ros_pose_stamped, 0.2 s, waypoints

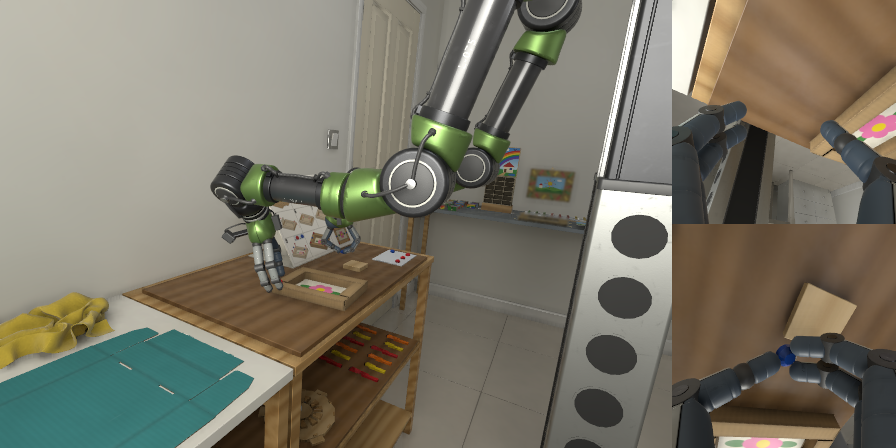R 563 -205 842, -13 -6 -99, -86 -49 14, 7, tips 0 -11 128, 12 14 131, -12 11 130. L 487 194 894, -26 -16 -95, 51 -86 0, 66, tips 0 42 146, 12 -41 147, -12 -41 147. Base. Camera -34 796 1195, 52 -83 -22, -84 -54 6
right_pose: {position: {x: 0.5626, y: -0.2051, z: 0.8415}, orientation: {x: 0.864, y: -0.499, z: -0.040, w: 0.057}}
right_gripper: {position: 0.0066}
right_thumb: {thumb_x: 0.0000, thumb_y: -0.0114, thumb_z: 0.1278}
right_index: {index_x: 0.0115, index_y: 0.0135, index_z: 0.1310}
right_middle: {middle_x: -0.0115, middle_y: 0.0111, middle_z: 0.1303}
left_pose: {position: {x: 0.4874, y: 0.1944, z: 0.8938}, orientation: {x: 0.952, y: 0.261, z: -0.150, w: 0.043}}
left_gripper: {position: 0.0657}
left_thumb: {thumb_x: 0.0000, thumb_y: 0.0419, thumb_z: 0.1457}
left_index: {index_x: 0.0115, index_y: -0.0408, index_z: 0.1467}
left_middle: {middle_x: -0.0115, middle_y: -0.0409, middle_z: 0.1468}
base: {forward: 0.0000, left: 0.0000, turn_left: 0.000}

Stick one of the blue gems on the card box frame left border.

right_pose: {position: {x: 0.5737, y: -0.1287, z: 0.8417}, orientation: {x: 0.902, y: -0.429, z: -0.025, w: 0.037}}
right_gripper: {position: 0.0000}
right_thumb: {thumb_x: 0.0000, thumb_y: -0.0089, thumb_z: 0.1264}
right_index: {index_x: 0.0115, index_y: 0.0080, index_z: 0.1275}
right_middle: {middle_x: -0.0115, middle_y: 0.0090, middle_z: 0.1288}
left_pose: {position: {x: 0.4873, y: 0.1945, z: 0.8938}, orientation: {x: 0.952, y: 0.261, z: -0.150, w: 0.043}}
left_gripper: {position: 0.0660}
left_thumb: {thumb_x: 0.0000, thumb_y: 0.0418, thumb_z: 0.1455}
left_index: {index_x: 0.0115, index_y: -0.0415, index_z: 0.1466}
left_middle: {middle_x: -0.0115, middle_y: -0.0413, middle_z: 0.1469}
